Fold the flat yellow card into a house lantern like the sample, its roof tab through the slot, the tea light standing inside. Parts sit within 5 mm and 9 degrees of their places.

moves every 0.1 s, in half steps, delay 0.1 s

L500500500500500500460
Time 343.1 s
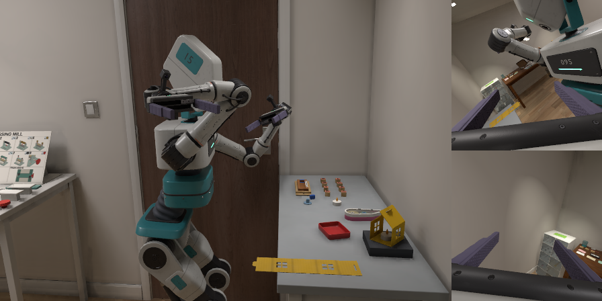C513 R479532496557507418418500443128e508527585 L533567646449512415422535552128e527620719

L515514494500500500460
L540534485500498500460
L559550477502496502500
L570560472502496502465
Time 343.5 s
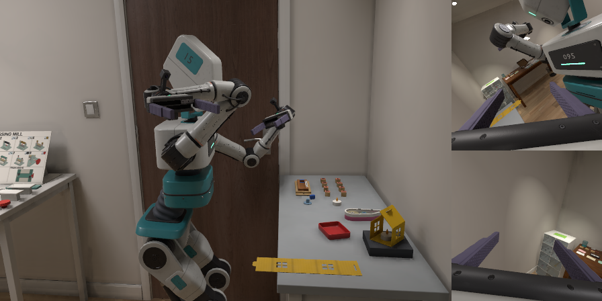C513 R479532496557507418418500443128e508527585 L541574643450512414421534551088e527621718

L574564471502494500500e506492499
L578566469504492500500e508486501
L580566470508486503500
L581566468509480505500
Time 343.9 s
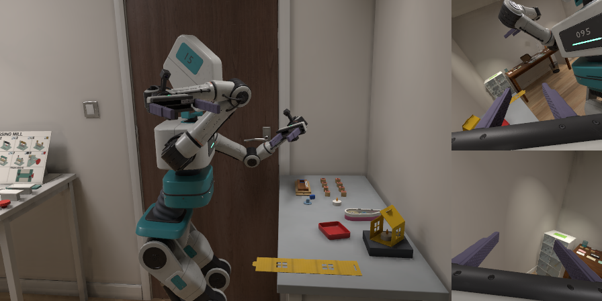C513 R479532496557507418418500443128e508527585 L557588636454513412418531548072e528619716

L583566468511472507500
L584568470515466510500
L584566470519458512500
L582564472522452515500
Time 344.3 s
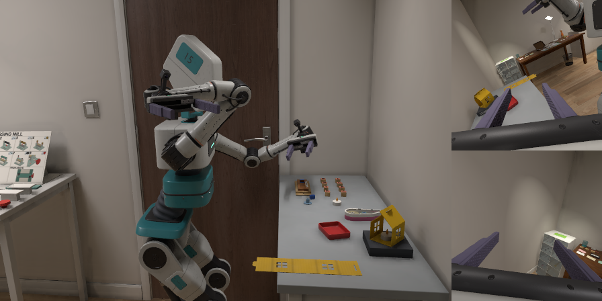C513 R479532496557507418418500443128e508527585 L575603630474520406407520530072e528620715

L575558477522448517500
L567548482522444517500
L556540487524444517500e483516520
L547534492524446517500
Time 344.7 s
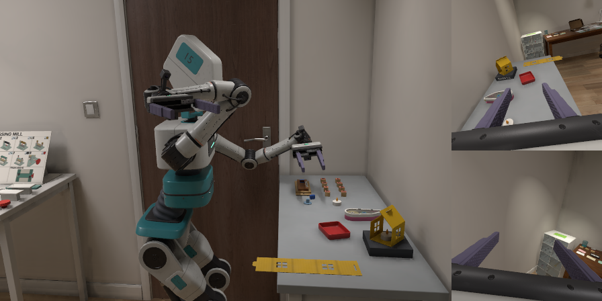C513 R479532496557507418418500443128e508527585 L590614625507536407400505494072e525623719

L543530493522446517500
L537528497522446517500
L530524500522448517500
L526520503522448517500
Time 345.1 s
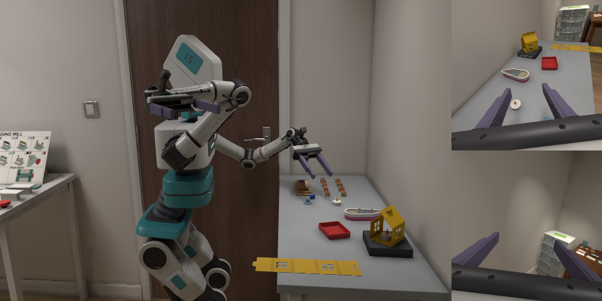C513 R479532496557507418418500443128e508527585 L598620625536554424410497456072e525622720

L524520505522446517500e523482465
L521518507522446517500e524480451
L524524505522448517500
L526534503522452517500
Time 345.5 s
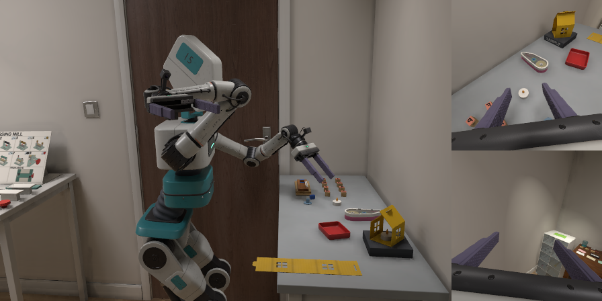C513 R479532496556507418418500443128e508527585 L603625626553570452435497424072e530617711

L527548497517464512500
L530558490507480507500
L530560486
L526556485502498500500
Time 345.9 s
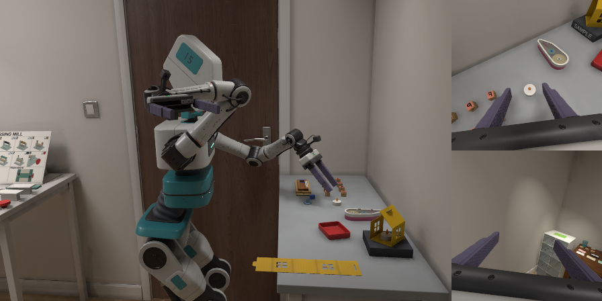C513 R479532496557507418418500443128e508527585 L609637624555577467449499414072e532616702

L518540488
L507518495
hold
L500500502
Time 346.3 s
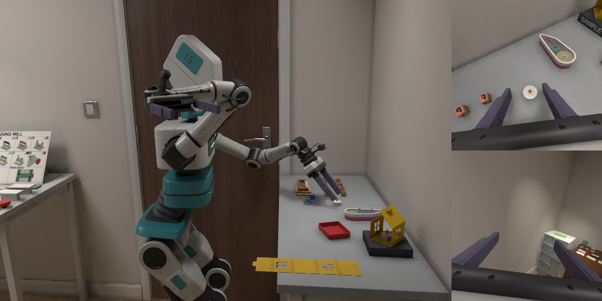C513 R479532496557507418418500443128e508527585 L611642622555577468449500414072e532617700

hold
hold
L503512494
L505522489498502500500
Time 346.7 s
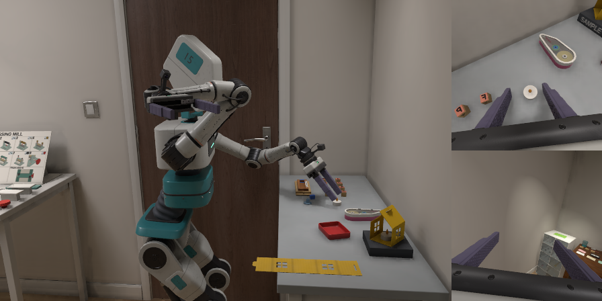C513 R479532496557507418418500443128e508527585 L612643622555577468449500414072e531617700

L504528484
L503524488
L503514492
hold
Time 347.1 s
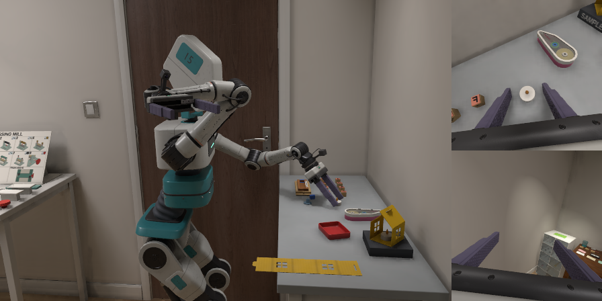C513 R479532496557507418418500443128e508527585 L612648620555577467449500414072e531618698

hold
L500500500500500500460
L500500500500500500460
L500500500500500500460
L500500500500500500467
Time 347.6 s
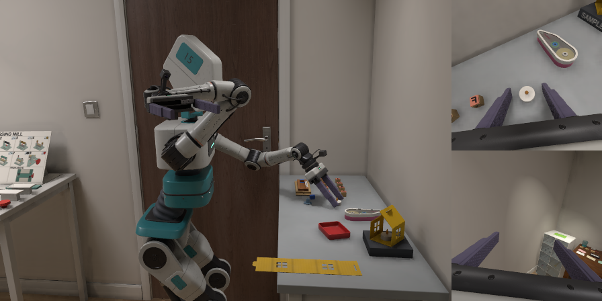C513 R479532496557507418418500443128e508527585 L612648620555577467449500414050e531619698

hold
hold
hold
hold
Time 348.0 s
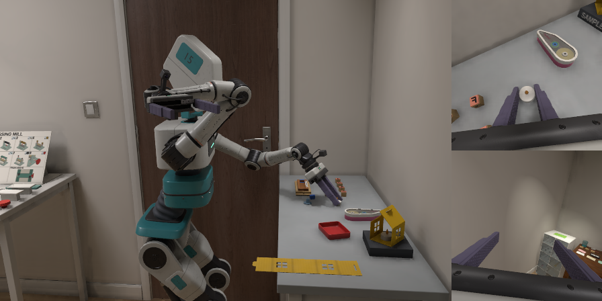C513 R479532496557507418418500443128e508527585 L612648620555577467449500414035e531619698

L500496500500500500490
L500474500
L500448500
L500430502
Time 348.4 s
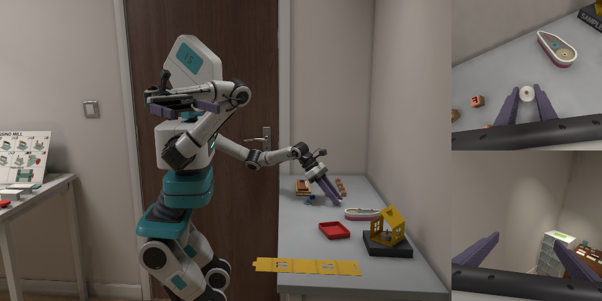C513 R479532496557507418418500443128e508527585 L613644620555576467449500414034e532616698

L500422500
L500426500
L500438500e512472487
L500464500
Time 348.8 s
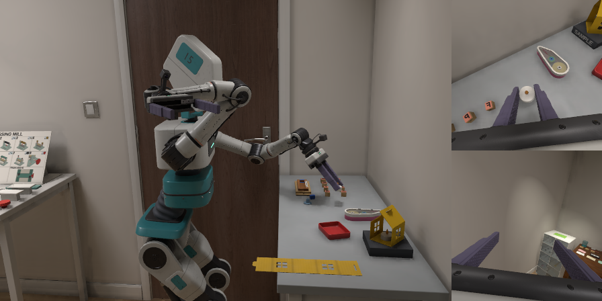C513 R479532496557507418418500443128e508527585 L613628620555576467449500414034e535609696

hold
L500500500
hold
B501500499
B505500491
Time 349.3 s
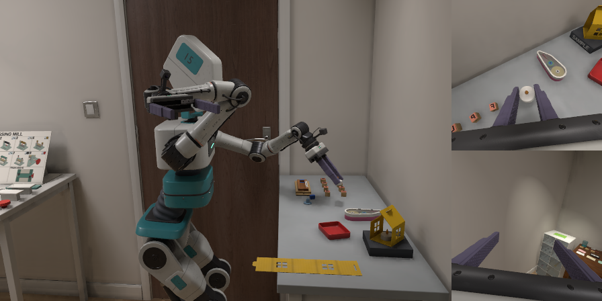C513 R479532496557507418418500443128e508527585 L612625620555577467449500414034e536608696

B514500477
R500502498 L500502498 B525499461
L502502496 B534498447
B540498437
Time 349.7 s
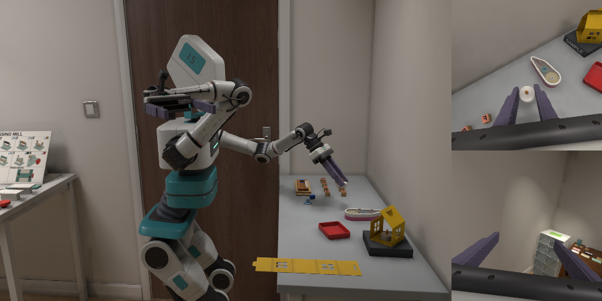C513 R474532493549507413413500450128e511527577 L617625605552576462441500419034e551608684

R498500498 L500500496 B543498432
B543497431
B541497435
L498500500 B536498443
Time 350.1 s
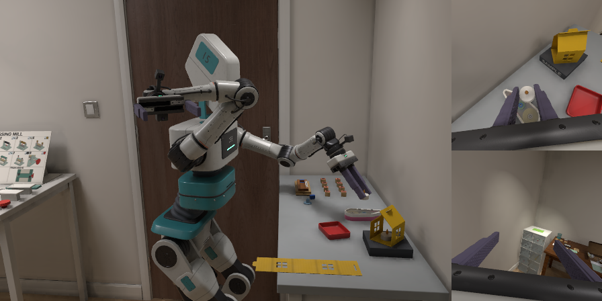C513 R461532487531507405405500469128e515527561 L625625566543577452426500433034e576608658

B529499454
L500498504 B519499468
R500500502 B509499484
R502500502 L500498504
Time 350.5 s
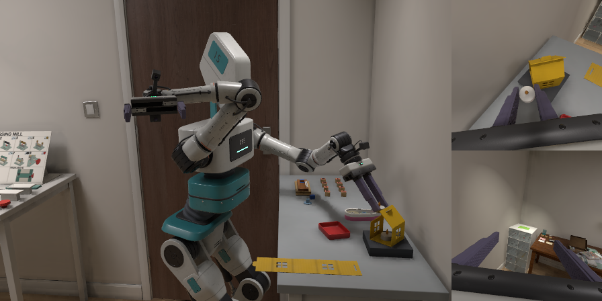C513 R453532484519507402402500481128e516527553 L625626543537577448418500442034e586608643

hold
L502500502
R500500498
hold
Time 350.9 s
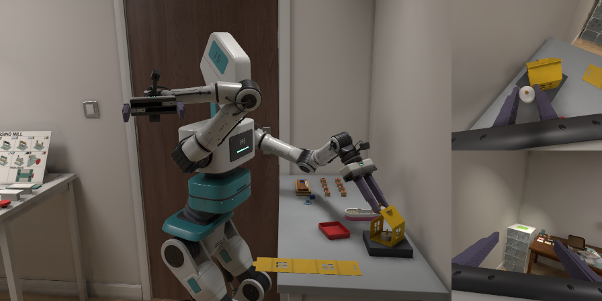C513 R453532484518507402402500481128e516527554 L625625543537577447418500442034e586608644

hold
hold
R500494500 L500494500
R500482500e500482500 L500482500e500482500
R500466500e500464500 L500466500e500466500
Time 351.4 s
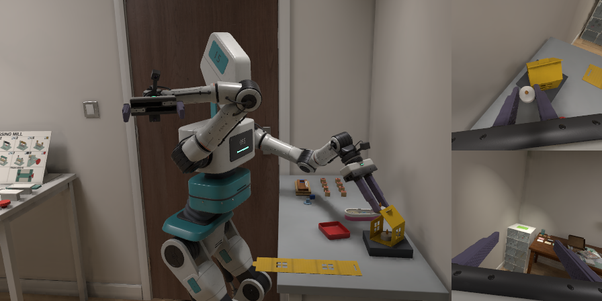C513 R453531484518507402402500481128e516526554 L625624543537577447418500442034e586606644

R500454500e500456500 L500454500e500454500
R500448500e500456502 L500448500e502452498
R500452500e500458502 L500452500e500454498
R500458502e500460500 L500456500e500458500
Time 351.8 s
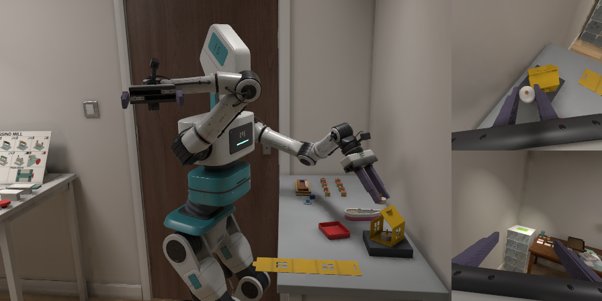C513 R453520484518507402402500481128e516516554 L625614543537577447418500442034e586596643

R500462500e500460500 L500462500e500462500
R500462500e500460500 L500460500e500460500
R500460500e500460500 L500460500e500460500
R500464500e500460500 L500462500e500462502
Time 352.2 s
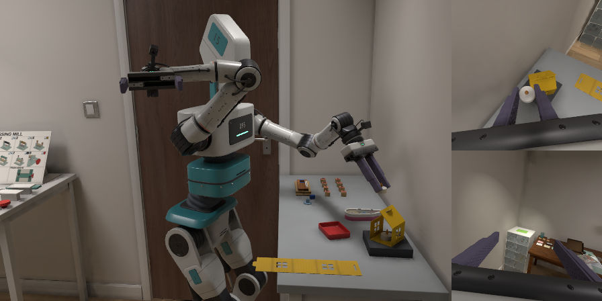C513 R453512484518507402402500481128e516508554 L625605543537577447418500442034e586588643

R500474500e500462498 L500474500e498468504
hold
hold
hold
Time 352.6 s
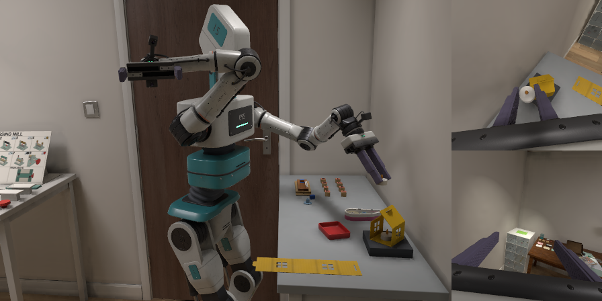C513 R453507484518507402402500481128e516503554 L625601543537577447418500442034e586584644

hold
hold
hold
R500500498
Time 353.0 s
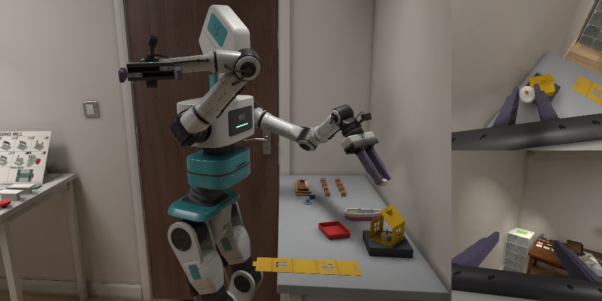C513 R453507484518507402402500481128e516503554 L625601543537577447418500442034e586584644

R500502498504502500500
R498506498506502501500
R500510496510504503500e506512487
R499512494512506503500e510518481
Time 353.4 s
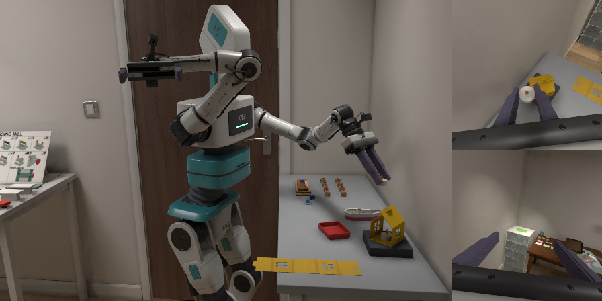C513 R453508483517511402401499483128e517504552 L625601543537577447418500442034e586584644

R497516492516508504500e513520479
R495518491518508504500e513524477
R495520493520512504500e513530475
R493522493522516505500e516536472
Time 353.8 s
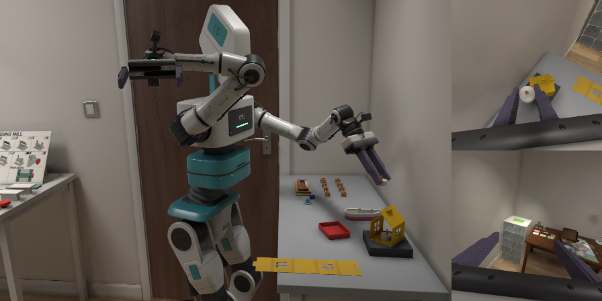C513 R452512482509525404401498490128e520510547 L625601543537577447418500442034e586584644

R491522495525518507500e516538470
R486522496527522509500e516544468
R484520498525526509500e516550466
R482516502525530511500e515556464
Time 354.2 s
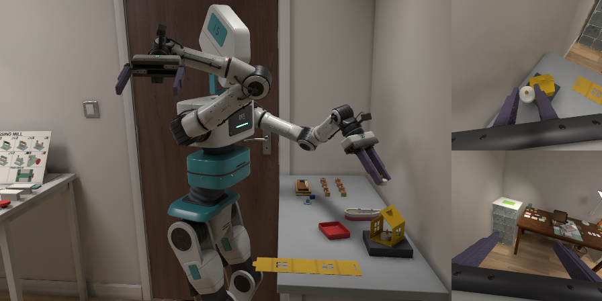C513 R450517481492543410400493506128e524519540 L625601543537577447418500442034e586583644

R479514505524536515500e511562463
R478508511524540517500e511568461
R480500516520544521500e509574463
R483490520517548524500e505580462
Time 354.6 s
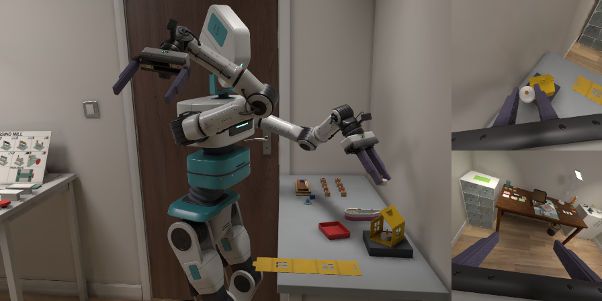C513 R445519483460554426408477532128e526534532 L625601543537577447418500442034e586583644

R489480523513552528500
R497470526506556533500
R508462529499556540500
R524452531494556546500
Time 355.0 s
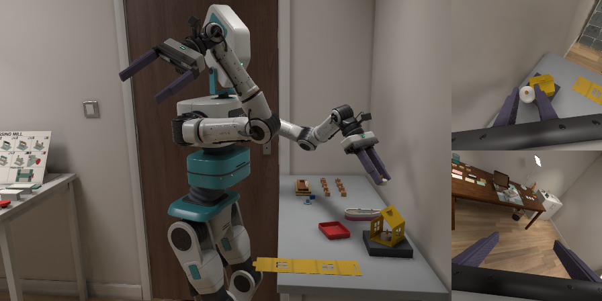C513 R445512489422542453437455564128e525554525 L625601543537577447418500442034e586584644

R542444531488554551500
R565440530481552558500e467598478
R589444529473548567500e460600483
R618452525469540575500e451600486
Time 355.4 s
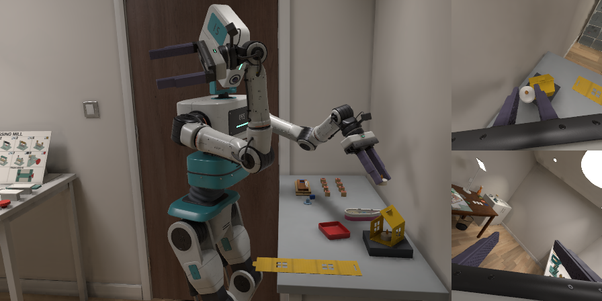C513 R458500496401498487489450586128e518575519 L625601543537577447418500442034e586583644

R645466520466532580500e443596489
R669486515463524588500e435592492
R690516510460514596500e424588495
R716550501461500606500e416580496
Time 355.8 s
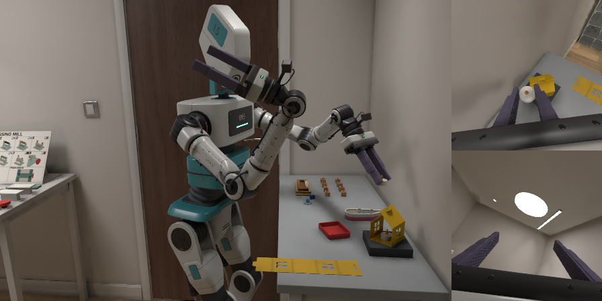C513 R495497499423437514529485594128e504595517 L625601543537577447418500442034e586584644

R735586493461484618500e408566495
R736614481469466623500e407546488
R718638467483456623500e412524479
R696664460495454622500e416508475
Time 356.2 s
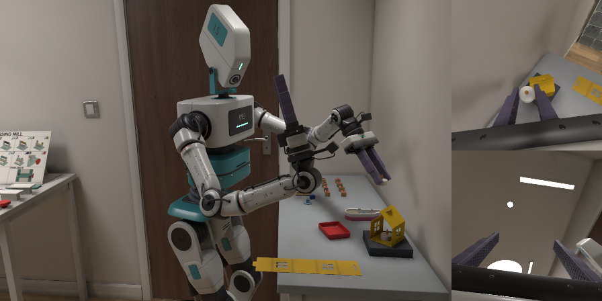C513 R545521496496403525500525597128e485606515 L625601543537577447418500442034e586584644

R683700470498458627500e419492470
R658714514483474621500e430476465
R612676570452490591500e454468466
R569618611425498551500e477464471
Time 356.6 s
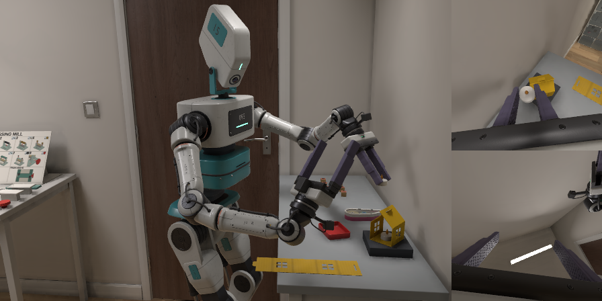C513 R578563499562434543461522589128e471602509 L625601543537577447418500442034e586584644

R543588624412498525500e491462473
R524584614408496511500e497462475
R511588592407492504500e501462478
R503592569407490501500
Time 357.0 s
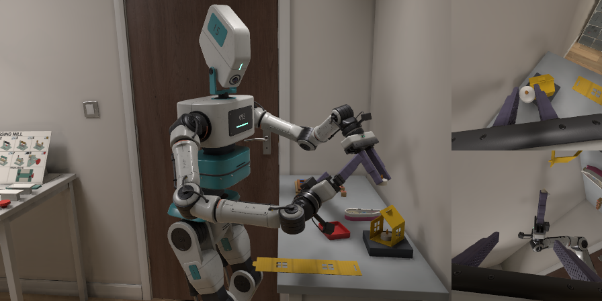C513 R584584523566483573454567558128e471595504 L625601543537577447418500442034e586583644

R496596546411488499500
R489598523416488498500
R486594502418486496500
R484588484422484496500
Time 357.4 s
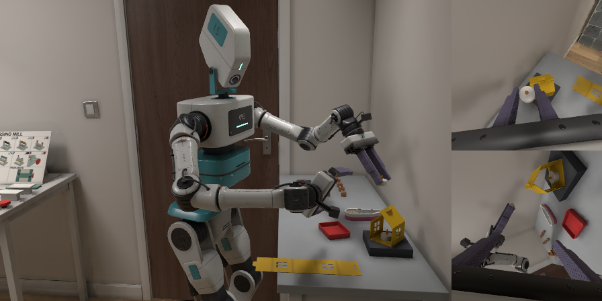C513 R582605529559530575453588501128e470588500 L625601543537577447418500442034e586583644

R482580468424484497500
R481572457428484497500
R482560449432484496500
R483550443436484496500
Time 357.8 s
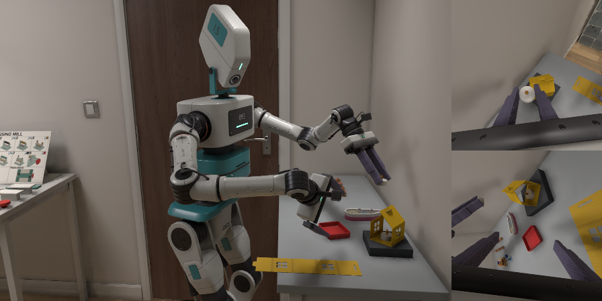C513 R578621520553565555459576450128e469582498 L625601543537577447418500442034e586583644

R483540439442484499500
R486532436446484499500
R488524438448484500500
R489514440452486498500
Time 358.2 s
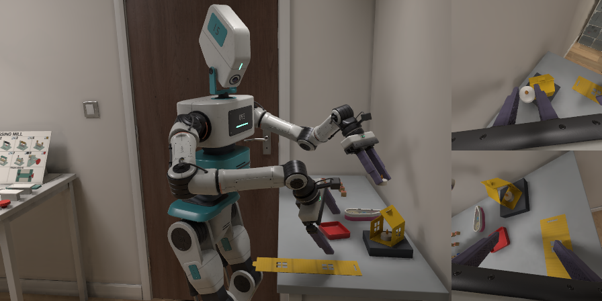C513 R575629506549582530469548418128e468578496 L625601543537577447418500442034e586583644

R489508444456486499500
R491506446462488501500
R492502451466488502500
R493498457470490500500
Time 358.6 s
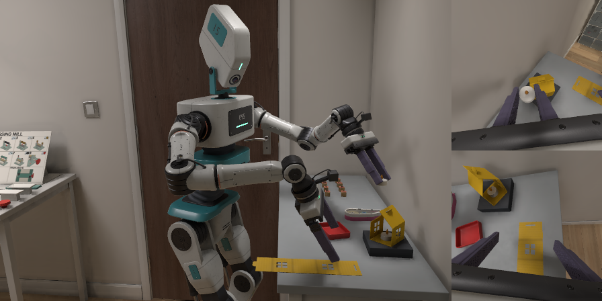C513 R573630495547588509478521405128e467575496 L625601543537577447418500442034e586583644

R494496465474492501500
R496494469478494501500
R497494475482494500500
R498496482488494500500
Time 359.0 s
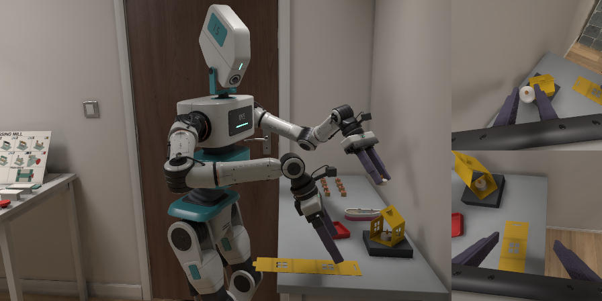C513 R572629488547588496484504401128e466574495 L625601543537577447418500442034e586583644

R498498488492496501500
hold
R500500498498500500500
hold
